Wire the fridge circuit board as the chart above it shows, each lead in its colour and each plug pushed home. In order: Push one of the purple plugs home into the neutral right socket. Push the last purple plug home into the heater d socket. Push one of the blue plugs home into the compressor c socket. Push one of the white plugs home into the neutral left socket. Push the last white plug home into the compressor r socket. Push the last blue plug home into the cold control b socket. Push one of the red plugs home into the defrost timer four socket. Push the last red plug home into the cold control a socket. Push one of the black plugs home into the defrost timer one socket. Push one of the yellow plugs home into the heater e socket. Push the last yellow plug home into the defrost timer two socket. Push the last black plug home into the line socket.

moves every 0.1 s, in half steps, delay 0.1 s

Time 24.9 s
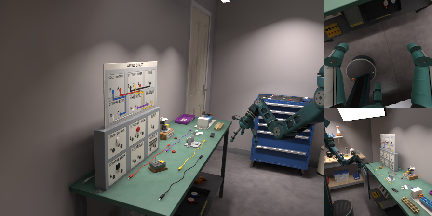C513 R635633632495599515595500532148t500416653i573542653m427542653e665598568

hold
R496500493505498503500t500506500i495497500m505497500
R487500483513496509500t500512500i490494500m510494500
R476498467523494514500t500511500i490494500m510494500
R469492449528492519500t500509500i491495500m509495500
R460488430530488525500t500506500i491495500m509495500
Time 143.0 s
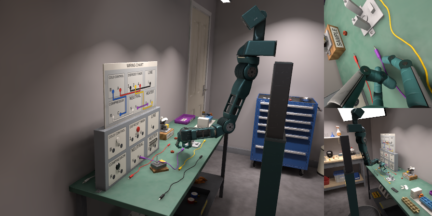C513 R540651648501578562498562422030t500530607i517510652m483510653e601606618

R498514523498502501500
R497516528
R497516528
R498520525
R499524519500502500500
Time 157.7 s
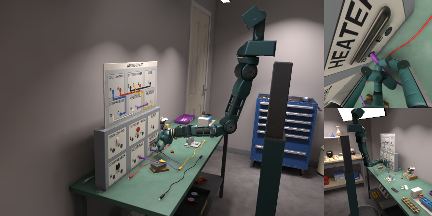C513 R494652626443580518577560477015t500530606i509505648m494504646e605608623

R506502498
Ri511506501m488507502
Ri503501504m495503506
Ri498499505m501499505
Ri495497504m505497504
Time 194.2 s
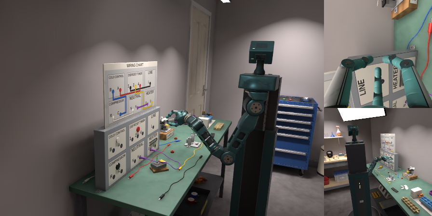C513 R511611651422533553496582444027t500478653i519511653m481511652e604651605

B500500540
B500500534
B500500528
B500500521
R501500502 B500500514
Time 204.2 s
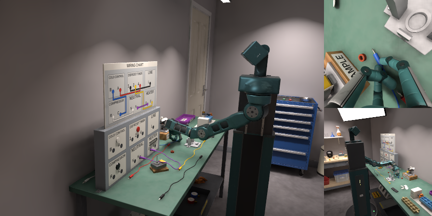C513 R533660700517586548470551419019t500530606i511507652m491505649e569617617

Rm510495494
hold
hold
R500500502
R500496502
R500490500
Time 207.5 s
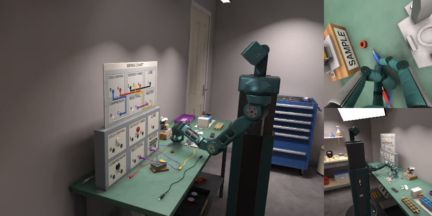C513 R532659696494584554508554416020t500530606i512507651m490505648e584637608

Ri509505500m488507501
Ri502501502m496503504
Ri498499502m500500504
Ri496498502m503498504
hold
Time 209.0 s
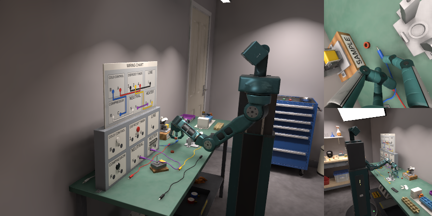C513 R531650693503586551493551414032t500530606i519511653m481511652e577631610

R495506487498526498500
R501522496500510498500
R502520500
hold
R500500500500500500500
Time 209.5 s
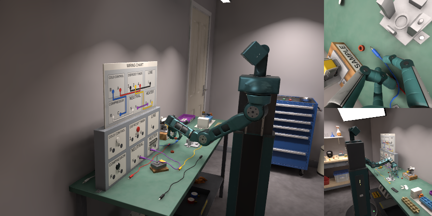C513 R530651690514587548476550417032t500530606i519511653m481511652e570624611

hold
hold
hold
R502506510500504500500
R502512520500508500500
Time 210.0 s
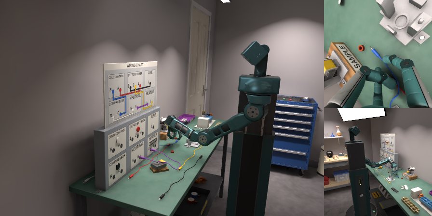C513 R530651690514587548476550417032t500530606i519511653m481511652e570624611

R505514523500508500500
R507514525500508502500
R507516523500508502500
R506516519500506500500
R506524511500504500500
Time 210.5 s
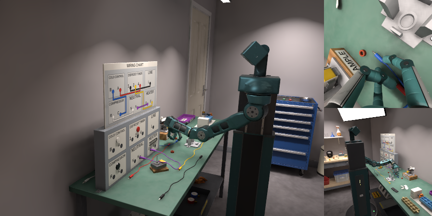C513 R532656697518587547469550419032t500529606i519511653m481511652e568617616

R503528505
R502520502
R500508500
hold
Ri502501501m499501501
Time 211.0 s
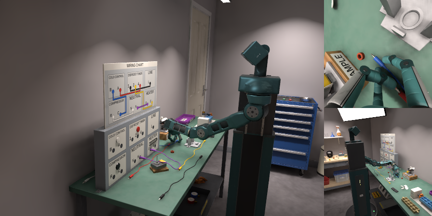C513 R532659698518587547468550420031t500530606i518510652m482511652e568616616

Ri492495501m509495501
Ri483490494m517490494
Rm515491494
Ri491496496m508497496
Ri491497496m507498497
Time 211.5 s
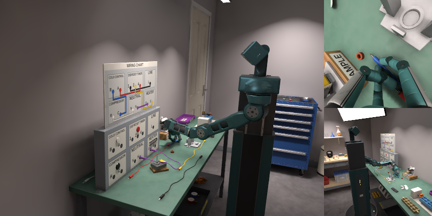C513 R532660698518587547468550420021t500530606i511507652m488507652e568616616

Ri491497496m507498497
Ri491497496m507498497
hold
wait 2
R502500500
R502496500
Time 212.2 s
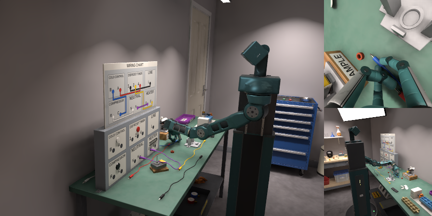C513 R532660698518587547468550420021t500530606i511507652m488507652e568617616

R500490500
R500484500
R500470500
R500458500
R500448500
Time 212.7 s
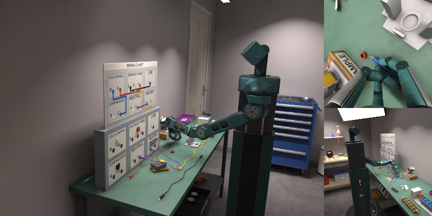C513 R532654698518587547468550420020t500530606i510506651m488507652e568616616

R500444498
R500450500
R500462500
R502480500
hold
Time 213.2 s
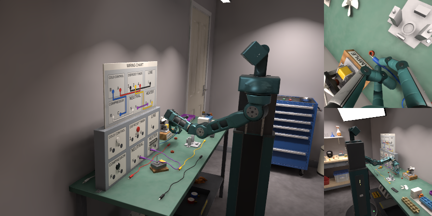C513 R532643698518587546468550419020t500530606i510506651m488507652e567615617

hold
hold
Ri496498501m506496500
Ri492495501m511494500
R500500500t500500499i489494499
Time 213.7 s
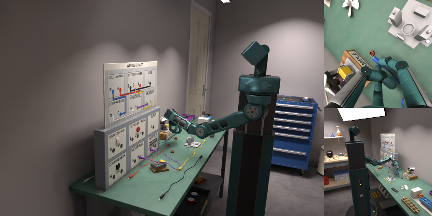C513 R532643698518587546468550419020t500530606i510506654m488507654e567615617

Ri488493498m513493498
Ri485491493m517490492
Rt500500501i484491489m518489489
Ri492495493
Ri497498496
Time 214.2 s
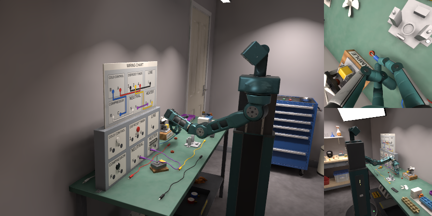C513 R532643698518587546468550419017t500530606i508505655m491505656e567615617

Ri499499496
Ri497498495
Ri495497495
Ri495497498
Rt500500499i506504499m495503502
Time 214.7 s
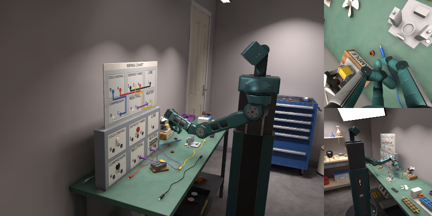C513 R532643698518587546468550419017t500530607i512507653m505497647e567615617

Rm489507502
hold
Rt500500501m487507502
R500500500m485509504
Rm487508503
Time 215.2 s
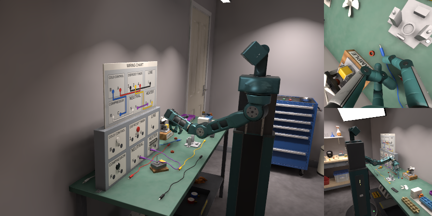C513 R532643698518587546468550419025t500530606i518510652m491505650e567615617

hold
hold
hold
hold
R496512489
R492524479
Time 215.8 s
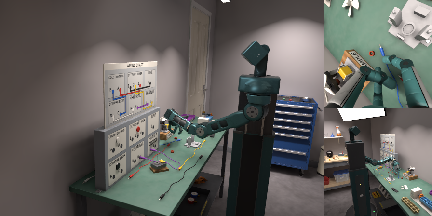C513 R532643698518587546468550420032t500530607i518511652m482511652e567615617

R490530473
R490528473
R491526477
R494520483
R498512490
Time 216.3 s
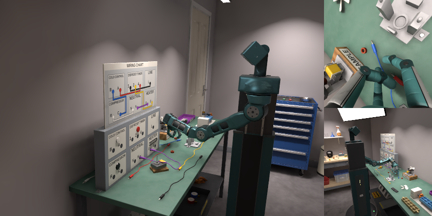C513 R530650692518587547468550420032t500530607i518511652m482511652e567618613

R499504496
hold
hold
R512484516515498495500
R523474530526496488500
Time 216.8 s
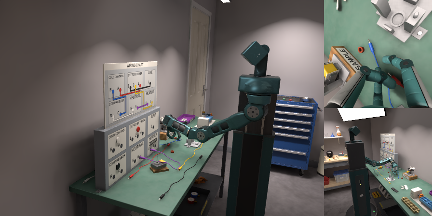C513 R530651691519586548468551420031t500530607i518511652m482511652e567619612

R522494526523496491500
R514520516513496495500
R506522507507498496500
hold
hold
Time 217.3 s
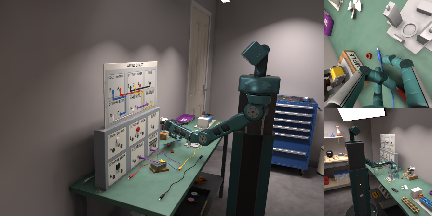C513 R534651696522577560474564428032t500530607i518511652m482511652e570624611

hold
hold
R504506511
R507512523
R508516527500502502500
R508516527
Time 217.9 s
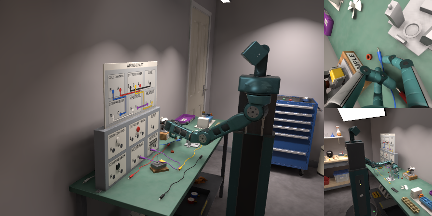C513 R535653699522577560474564428032t500530607i518511652m482511652e570622613

R509520523
R508524517
R504524509
R503522504
R500514502
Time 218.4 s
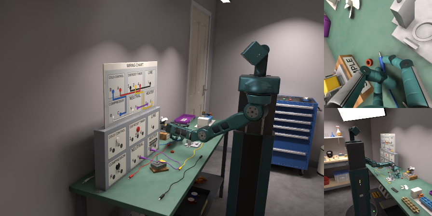C513 R536658704522577560473564428032t500530607i518511652m482511652e570620615

R500508500
Ri503502501m499501501
Ri504502502m498501502
Ri493496502m508495502
Ri482490493m521488488
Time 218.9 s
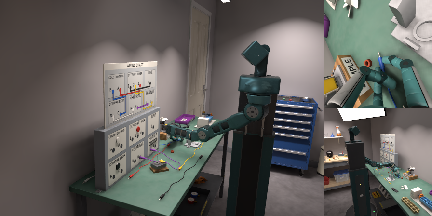C513 R536659704522576561473565429030t500530607i518510652m482510652e570619616

Rm521488486
Ri490495494m515493488
Ri491496495m511496492
Ri490496495m511496493
Rm511497494
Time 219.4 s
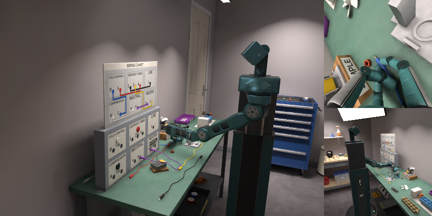C513 R536660704522576561473564428020t500530607i512507652m491505648e570619616

Rm511497494
Rm511497494
Rm510497494
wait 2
R500500500
R500496500
R500494500
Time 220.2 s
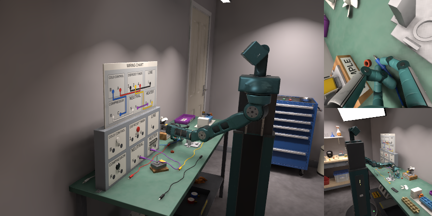C513 R536660704522577560473564428020t500530607i512507652m490506648e570619616

R500492498
R500488498
R500482500
R500478500
R502476500
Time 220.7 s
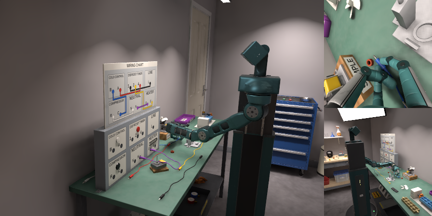C513 R536657704522577560473564428020t500530607i512507652m490506648e570620615

R500480500
R500486500
R500492500
hold
hold
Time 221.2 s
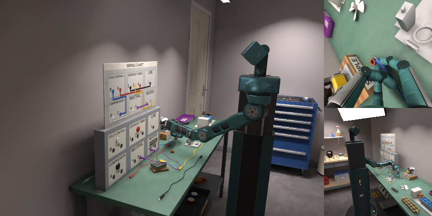C513 R536653704522577560473564428020t500530607i512507652m490506648e570620615

R498490498507490496500
R493476495517482492500
R492456489521480492500
R492436489521482492500
R491420488519486494500
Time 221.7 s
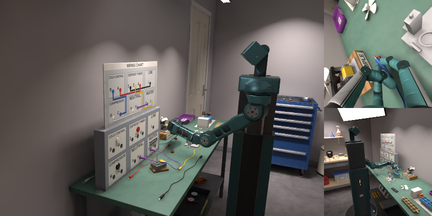C513 R535645703518568571485573434020t500530607i512507652m490506648e573626611

R491410486519490494500
R490398484517494494500
R490394484516496497500
R490390484514498497500
R490392484512500498500
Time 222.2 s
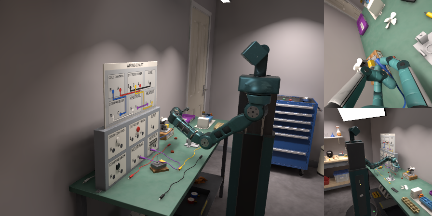C513 R532619699515555582493583445020t500530607i512507652m490506648e573628608

R491396486512500498500
R491402486512500498500
R488402482514500497500
R488398480516500497500
R488394480518500496500
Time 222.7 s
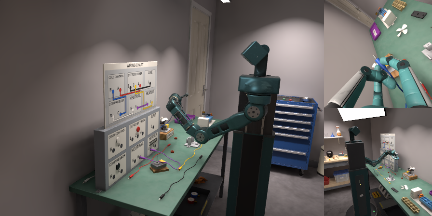C513 R529588695516544588496590457020t500530607i512507652m490506648e564618609

R488394480517500494500
R488396480519500494500
R485396479520500496500
R486402481518500496500
R488406482518500496500
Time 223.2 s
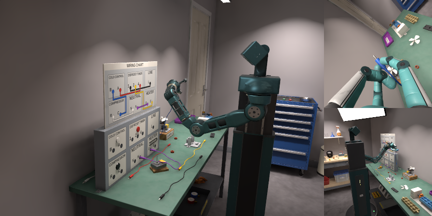C513 R525562690518529594499596471020t500530607i512507652m490506648e558609608

R488414484514500497500
R489420486512498498500
R489426488512498498500
R489428488510500498500
R487430488512500498500
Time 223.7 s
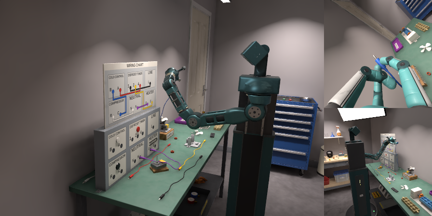C513 R522537686519516597502599483020t500530607i512507652m490506648e551594607

R487434488514500497500
R489440488514500497500
R492444489512500498500
R494452491510500498500
R494458493508498498500
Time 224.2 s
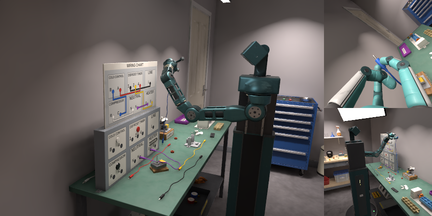C513 R519522683519506598505600493020t500530607i512507652m490506648e549587607

R499464494506498499500
R503468493504500499500
R507470492502502500500
R511474492
R512480491500504500500
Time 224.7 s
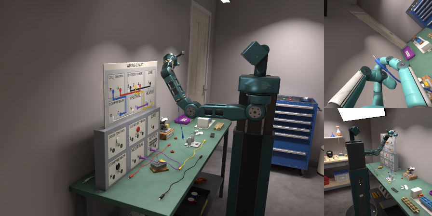C513 R520513681520502598506600497020t500530607i512507652m490506648e548580607

R516486488500508500500
R519494482500512500500
R523500475500514500500
R531502463500518500500
R539504453500520500500
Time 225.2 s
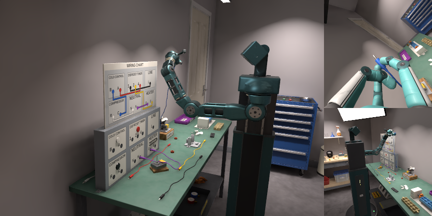C513 R526511675531502595505600496020t500530607i512507652m490506648e547580604

R545504443500522500500
R548504439500524500500
R550504436500524500500
R550504436500522500500
R548504437500522500500
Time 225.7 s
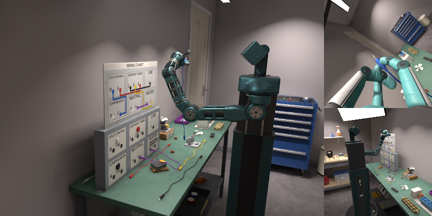C513 R539512658549502587504600495020t500530607i512507652m490506648e545585597

R544504440500522500500
R540504447500520500500
R534504456500516500500
R524502468500512500500
R516500480500510500500
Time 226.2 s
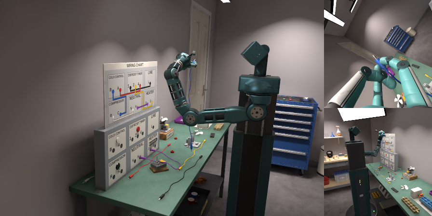C513 R549513645562502578504600495020t500530607i512507652m490506648e544588591

hold
R502500498
R500500500500502500500
hold
hold
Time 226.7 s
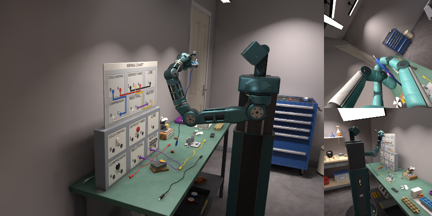C513 R550513644565502576504600495020t500530607i512507652m490506648e544588591

hold
hold
hold
hold
hold
